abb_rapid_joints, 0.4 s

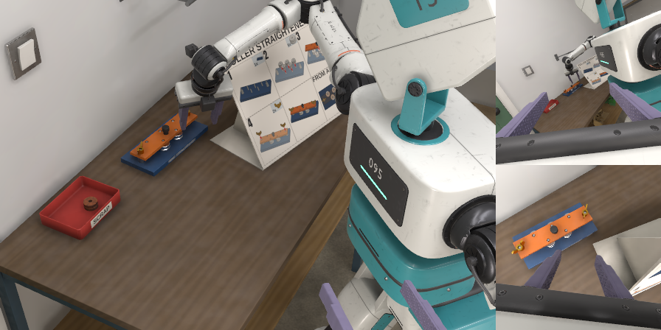R joints 23 105 -30 119 -104 88 116, 319 -565 120, 0 -43 -90, -100 2 -1, 70. L joints 0 57 32 114 -28 91 -65, 287 242 339, -8 -99 -7, -97 9 -23, 128. Torso joints 316. Base. Camera 701 837 1157, -27 -73 -63, -94 34 0
T_ROB_R: MoveAbsJ [22.9,105.2,-29.9,119.3,-104.3,87.9,115.6], vmax, fine, tool0;
T_ROB_R: g_MoveTo 69.9;
T_ROB_L: MoveAbsJ [-0.5,56.7,31.5,114.3,-28.4,91.2,-65.0], vmax, fine, tool0;
T_ROB_L: g_MoveTo 128.0;
Set_torso [316.1];
Set_base [0.0,0.0,0.0];

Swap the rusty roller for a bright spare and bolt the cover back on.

T_ROB_R: MoveAbsJ [23.2,106.0,-30.4,120.7,-103.6,88.0,115.9], vmax, fine, tool0;
Set_base [0.1,0.0,0.0];
